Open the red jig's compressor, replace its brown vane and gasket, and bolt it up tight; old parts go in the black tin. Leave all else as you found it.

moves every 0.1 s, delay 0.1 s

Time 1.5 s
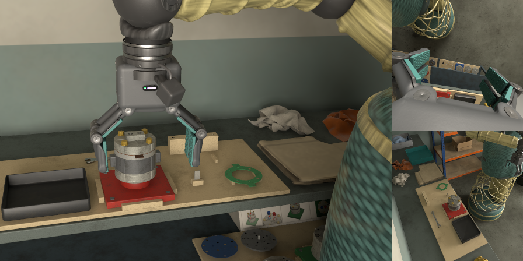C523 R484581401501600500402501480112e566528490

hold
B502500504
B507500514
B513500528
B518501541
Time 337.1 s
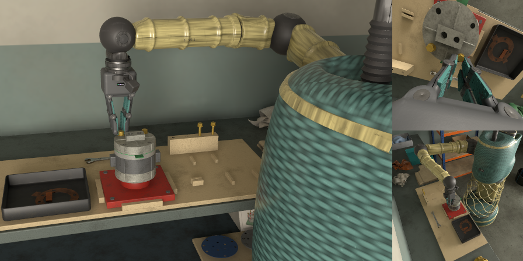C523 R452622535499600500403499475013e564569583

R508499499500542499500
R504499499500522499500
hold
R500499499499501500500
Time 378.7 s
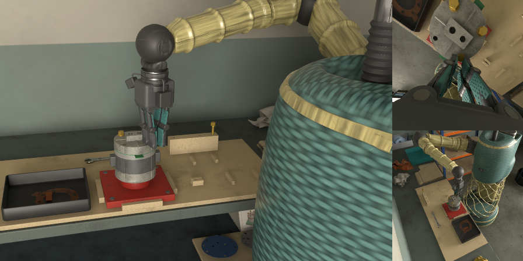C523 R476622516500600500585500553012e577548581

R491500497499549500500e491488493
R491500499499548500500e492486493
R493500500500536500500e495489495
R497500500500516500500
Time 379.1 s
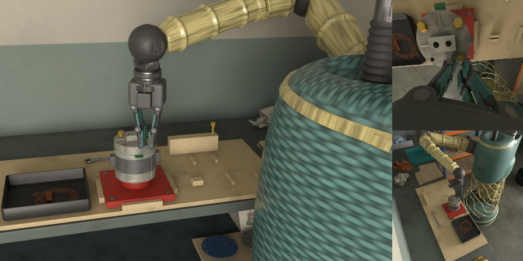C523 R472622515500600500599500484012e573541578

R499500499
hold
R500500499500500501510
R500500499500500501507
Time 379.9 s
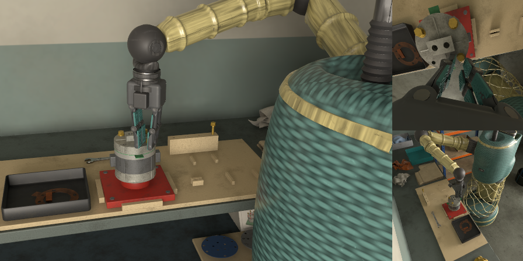C523 R472622515499600500597501477019e573540577

R500489500
R505483507
R512479519
R522483534
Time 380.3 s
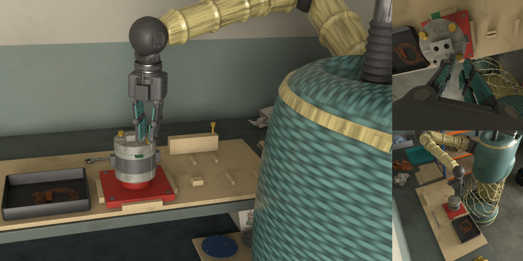C523 R473617517499600500597501477019e575538577

R529492545e548510510
R533498552e551516510
R534500553e552517508
R534500553e550516505
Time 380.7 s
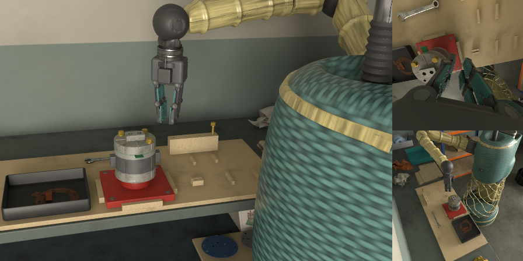C523 R485614538499600499597501477019e595542581

R534500553e548517503
R534501553501501499500
R533502553
R533507552
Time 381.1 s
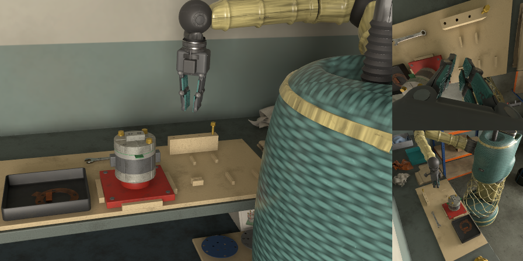C523 R500614562499600499597501477019e617549583

R532514551e536520498
R528525544e528524500
R521535534
R513537522
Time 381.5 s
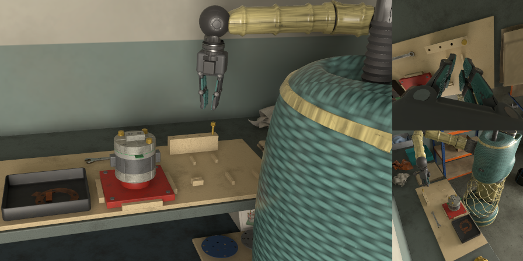C523 R512622583499600499597501476019e633558583

R505531510
R501520502
R500508500
hold
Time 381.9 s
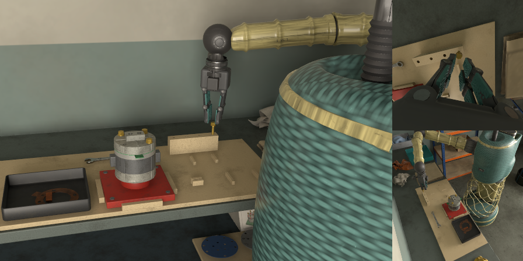C523 R515634587500600500597500477019e636563584

hold
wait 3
R499499499
hold
hold
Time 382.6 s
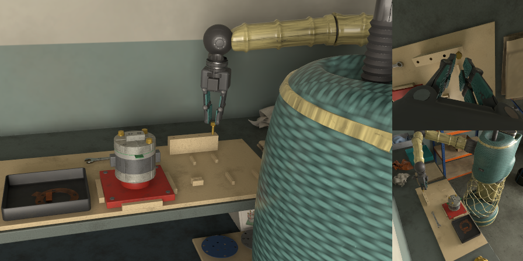C523 R515634587500600500597500476019e636563584

hold
R499505500
R498510500
R499510500
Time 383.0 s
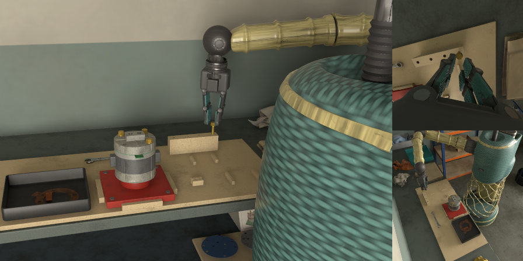C523 R515635587500600500597500476019e635563584

R500508500
R500505499
hold
hold
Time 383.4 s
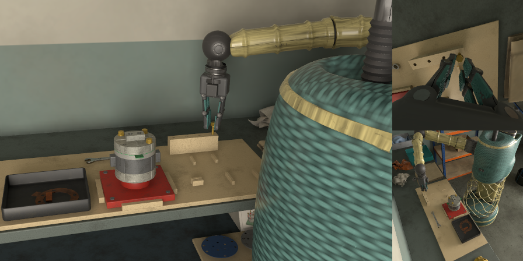C523 R515638587500600500597500476019e635564584

R499499500500500500481
hold
hold
hold
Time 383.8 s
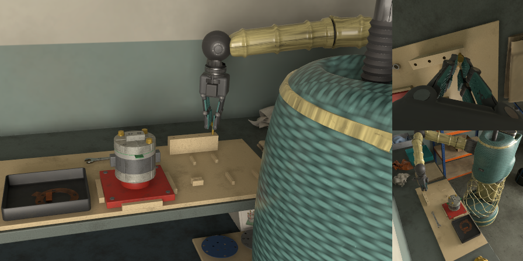C523 R514638587500600500597500476012e635564584

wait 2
R500492499
R500482499
R500469499
R500459499e502490497
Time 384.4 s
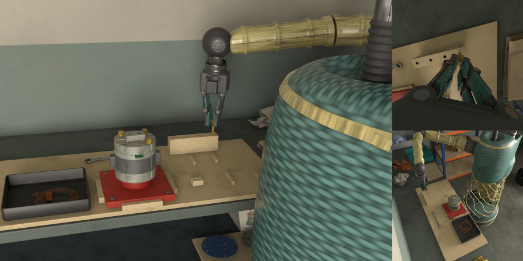C523 R514635587500600500597500476012e635563584

R498450497
R496445493
R490444485500499499500
R484448477500496499500
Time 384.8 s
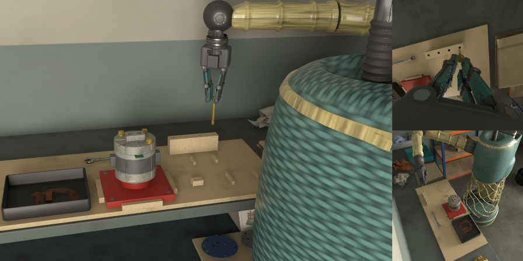C523 R514614586499600500597501476012e635556582

R477458468500486499500e476478499
R472469460500477500500e471483501
R468482455500475500500e466485502
R466491452500475500500e462485501
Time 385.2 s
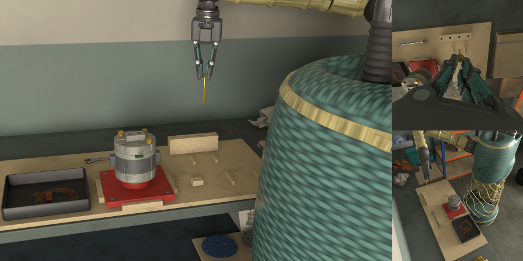C523 R505595572500600500600500496012e626547581

R465497450500476500500e460488501
R465499450499478500500e458489500
R466500451499479500500e456490499
R466500451500478500500e455490497
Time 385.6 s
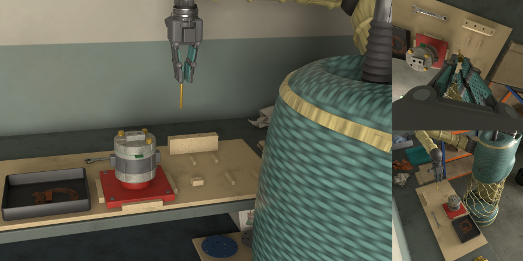C523 R490592551501600500595499532012e608540581

R466501450500478500500e453492496
R465500450499478501500e452494494
R466501452499478501500e452495492
R469504455500479500500e453497491
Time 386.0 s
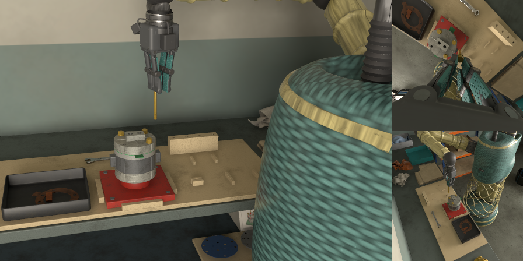C523 R476592528501600500579499561012e586536578

R475511465500484500500
R483518476499490501500
R492517489499495501500
R498511498
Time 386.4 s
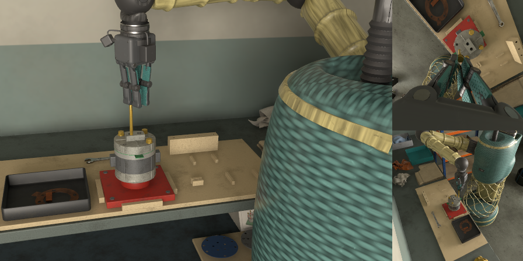C523 R465597512501600500562499579012e569536574

R500505500
hold
hold
hold
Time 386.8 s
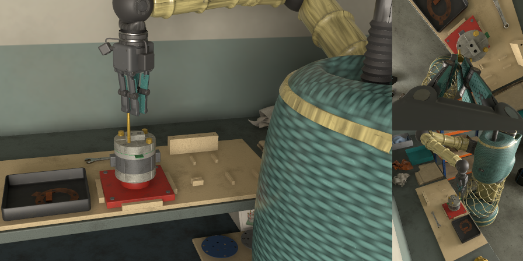C523 R465600511500600500560500580012e568537575

hold
hold
R501500500
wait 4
R498500501
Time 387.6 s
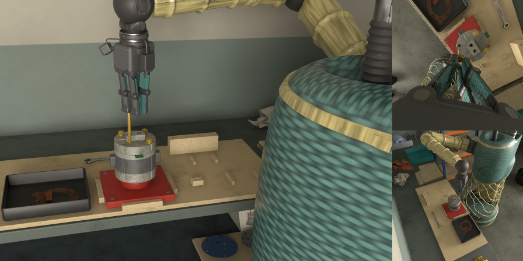C523 R465600512500600500561500580012e569537575

R496501502
R495502502
R495502502
R495501502
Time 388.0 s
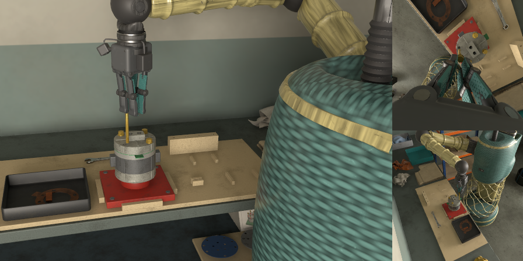C523 R463601512500600500561500580012e568538575

R496502501
R498503500
R500504500
R500504500
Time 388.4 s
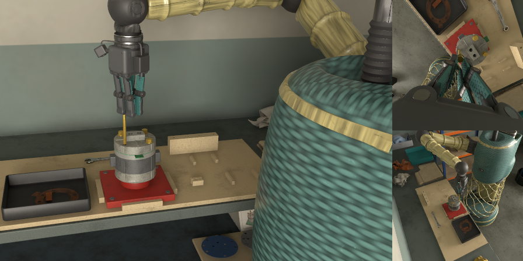C523 R462602513500600500560500580012e567538574

R500503500
hold
hold
R500500499
hold
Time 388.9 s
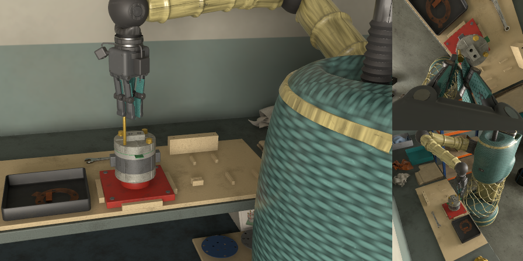C523 R462603513500600500560500580012e567539575

hold
R500507500
R500515500e498509504
R500523499e497513505
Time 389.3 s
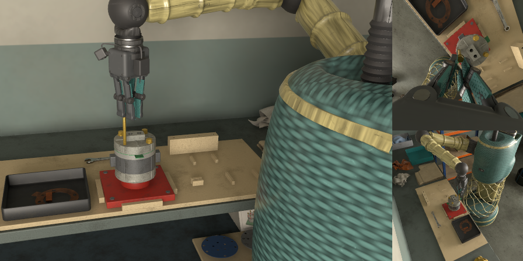C523 R462604513500600500561500580012e566539575

R501527499
R501527499
R501524499
R501518499
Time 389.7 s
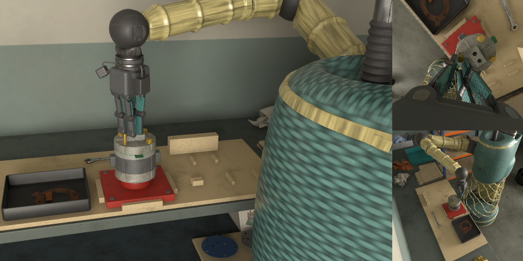C523 R462615513500600500561500580012e565544577

R500511498500504499500
R498504496499522499500e495498498
R495501494499541500500e494490494
R494500494499549500500e493485491
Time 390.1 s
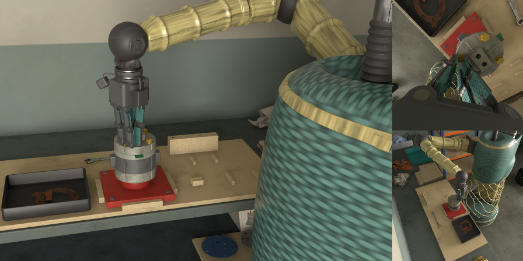C523 R462621512500600500571500570012e563546577

R492500495499551500500e493484491
R491500497499552500500e492484490
R491500498499553500500e493483490
R490501500499554500500e493483489
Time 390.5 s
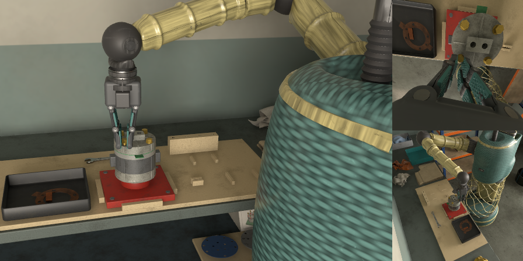C523 R458621511500600500600500502012e560539572

R491500502499554501500e495482489
R492501503500551501500e496478486
R494501501500536500500e495459473
R496501499500520500500e494444460
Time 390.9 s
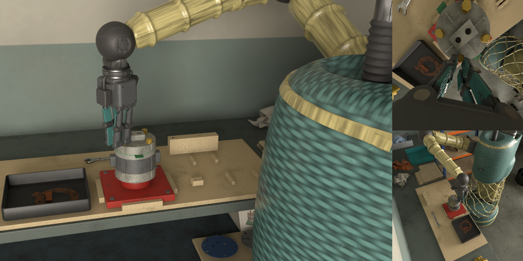C523 R455621512500600500571500429012e558530567

R497501499500513500500e492442454
R497501499500512500500e491449453
R498501499500511500500e490458455
R498501499500511500500e489465457
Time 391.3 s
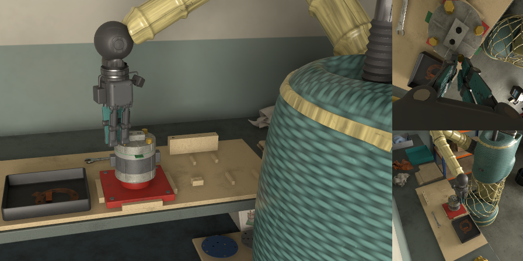C523 R454621513500600499551499414012e555507549

R498501499500512500500e489470459
R498501499500512500500e488475461
R498501499500512500500e488478462
R498501499500511500510e488481464
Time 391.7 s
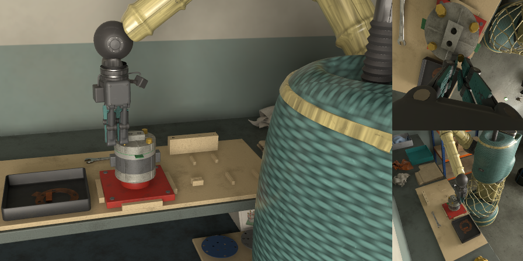C523 R454621514500600499536499407012e552494532

R499501496501493500507
R501501492501465501500e505507514
R505500493500448501500
R508499493500443500500
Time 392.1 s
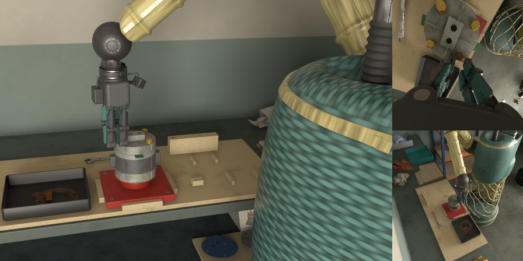C523 R453621513500600500551500414019e550491527

R509500493500442500500
R509499495500442500500
R510499499500443500500
R511500502500443500500
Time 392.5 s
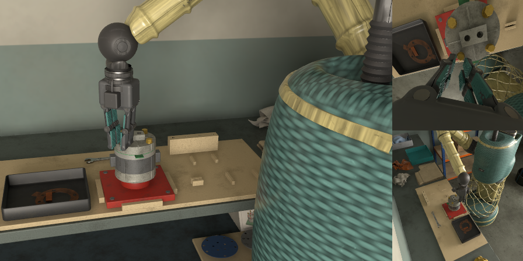C523 R457621510500600500599500484019e556501543

R510500503500443500500
R509500505500444500500
R505500503500470500488
R498501498500515500500
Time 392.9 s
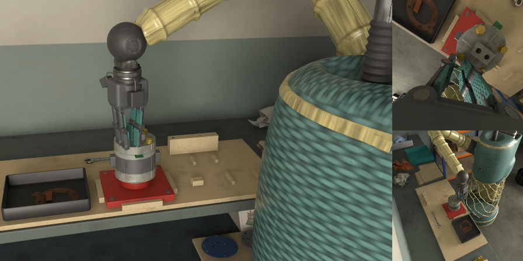C523 R462621512500600500576500565019e563513558

R492500493500545500500
R490499495499555499500
R489500498499557500500
R489500500500557500500
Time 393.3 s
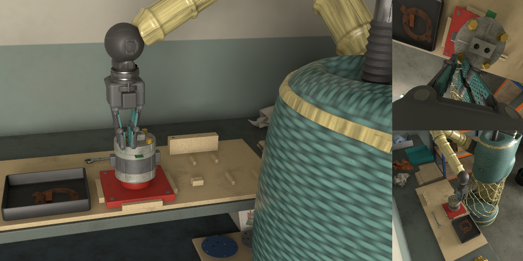C523 R459621511501600500597500523012e559507551

R490500502500557500500
R491500504500557500500
R492500506501557500500
R494500507501557499500
